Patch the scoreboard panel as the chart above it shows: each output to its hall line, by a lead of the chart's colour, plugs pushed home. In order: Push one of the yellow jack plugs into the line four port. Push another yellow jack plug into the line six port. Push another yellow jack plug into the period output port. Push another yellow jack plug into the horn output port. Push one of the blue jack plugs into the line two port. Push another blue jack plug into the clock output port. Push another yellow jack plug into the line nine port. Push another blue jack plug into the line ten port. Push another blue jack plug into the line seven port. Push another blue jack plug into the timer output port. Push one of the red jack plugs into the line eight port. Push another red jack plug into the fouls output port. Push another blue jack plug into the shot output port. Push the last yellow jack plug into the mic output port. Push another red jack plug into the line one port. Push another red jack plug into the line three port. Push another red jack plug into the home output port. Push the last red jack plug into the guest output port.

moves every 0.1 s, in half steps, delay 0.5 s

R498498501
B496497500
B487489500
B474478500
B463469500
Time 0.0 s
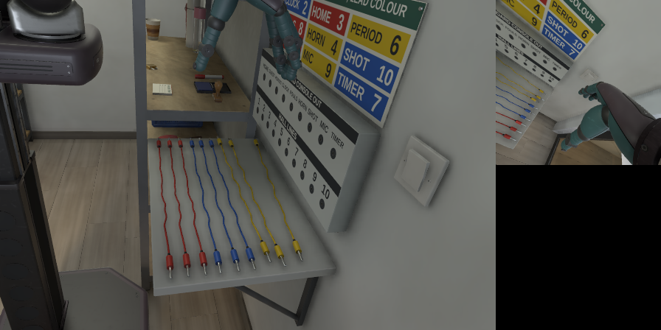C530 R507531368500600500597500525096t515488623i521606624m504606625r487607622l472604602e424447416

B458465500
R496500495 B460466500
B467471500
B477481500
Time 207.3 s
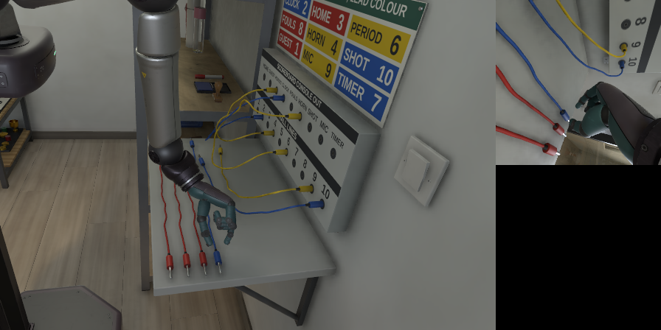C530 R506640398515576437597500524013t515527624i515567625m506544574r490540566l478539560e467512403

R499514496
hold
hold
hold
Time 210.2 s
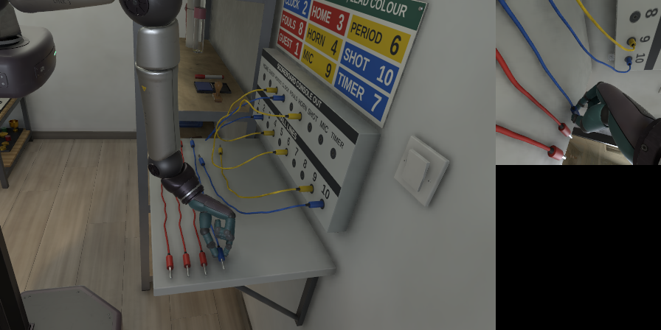C530 R506642395519576438596499528000t515538624i515561625m506545564r490542556l478541551e467515400

R482446514498452490500t502523491i504476490e477460468
R482448515498452490500t503526489i505473488
R482450515498452490500t504529487i505470486
R486452520498450490500t506532484i502468483
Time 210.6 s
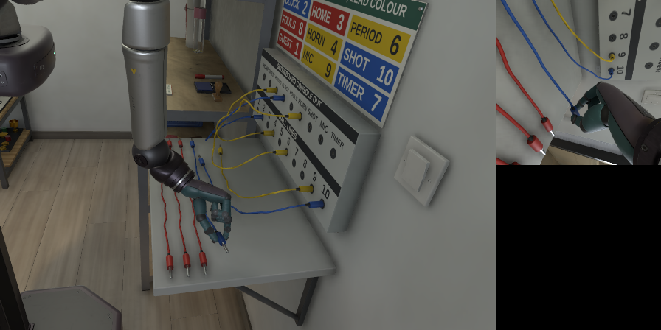C530 R505631396537574443587493548001t515537624i516561625m507546562r490543555l478542551e464506396

R493454526499450492500t508532484
R499460537500450494500t508529487i504471486
R507464545499450496500t509530486i505470485
R513468555497450497500t508529487i504471486
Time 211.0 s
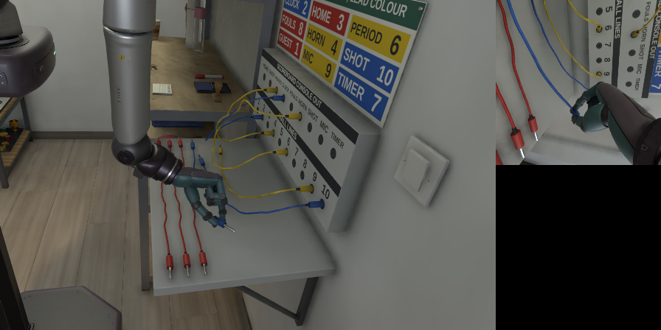C530 R503623399555571456570489570000t512537624i518560625m507545563r490543556l478542551e460499391

R518470564496452500500t508521492i503478491m500500499
R524476572496452501500t507515495i502485495
R529482579495452504500
R533490586495452504500i499484494
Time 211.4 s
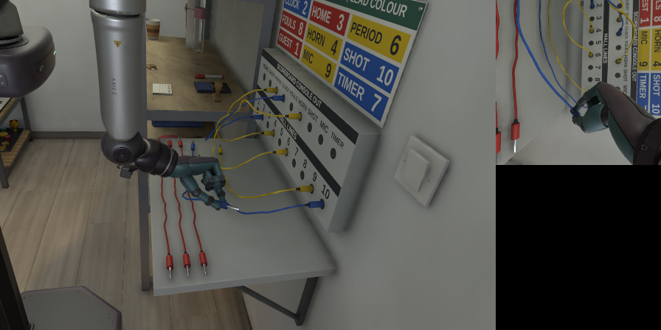C530 R503615405568568473547488588000t512537624i517560625m507545563r490543556l478542551e458494390

R540498592494452507500t503515495
R547506593493454509500
R557510591492460512500t500515494m500500501
R567510583491466510500
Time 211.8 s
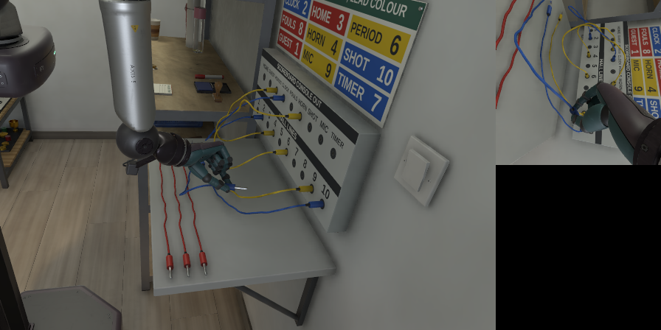C530 R508611417573568492520490597001t516537624i517561626m507545562r490543556l478542551e458489396

R579506575493472509500
R582502562495476509500
R580498550495482509500
R567496538496486506500
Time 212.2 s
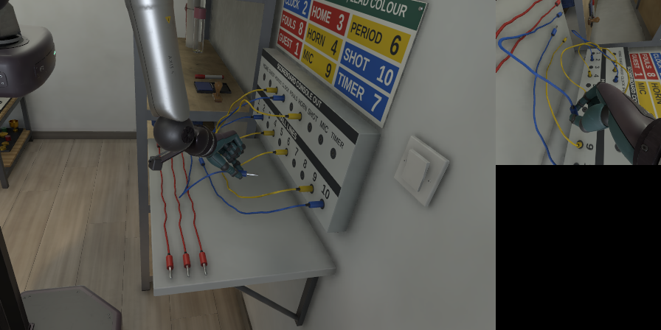C530 R516612433570571508494494600001t518536624i516560625m507545562r490543556l478542551e461490406

R547496527497490503500t499515495
R528496517
R514498508
hold
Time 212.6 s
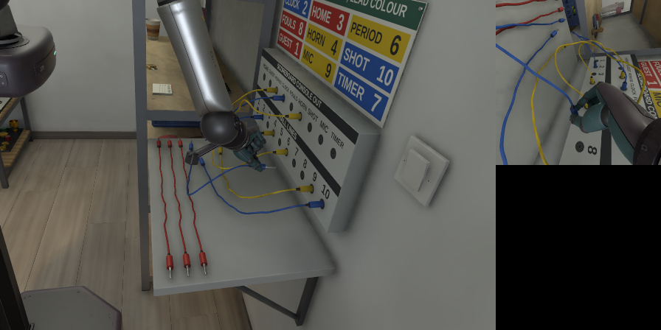C530 R529613445564575516479498598001t518536624i516560625m507545563r490543556l478542551e465494416

hold
R497498499
hold
R497498499
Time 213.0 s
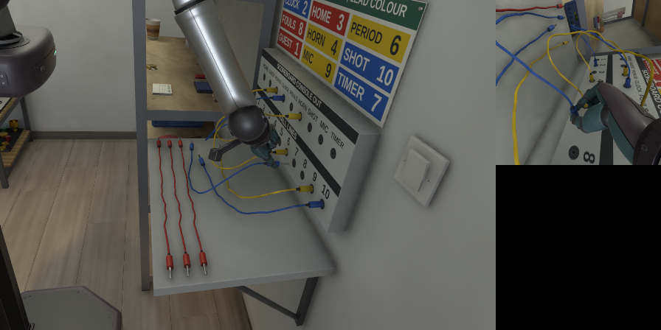C530 R536613449562577517475498597002t516536624i516560625m507545563r490543556l478542551e466498420

R501498497500496500500
R505498496500490500500
R505498496500488500500
R503498497501490502500
R501498497
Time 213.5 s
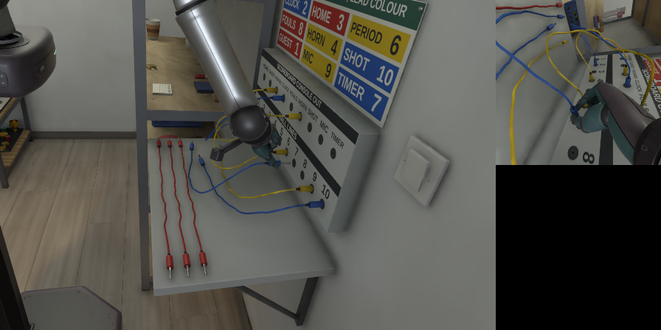C530 R536613449562576517475498597002t516536624i516560625m507545563r490543556l478542551e466498420

R499498498500496500500
hold
hold
hold
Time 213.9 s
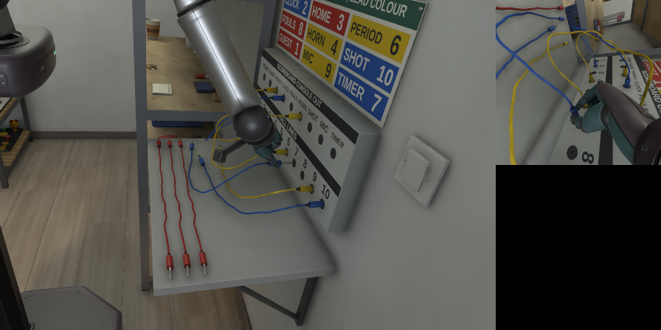C530 R537613448561577521470498595002t516536624i516560625m507545563r490543556l478542551e467499420

R505498502
R513496506
R516496507
R515498505
